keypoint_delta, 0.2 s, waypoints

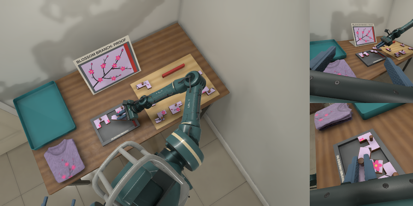R -213 1241 359, -78 58 -22, -28 -1 96, 12. L -423 1063 -81, 9 8 99, 99 11 -10, 110. Base. Camera 1349, 0 94 34, 100 0 0

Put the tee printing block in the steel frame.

R473500486514504484515504458 L500500500 B500500500
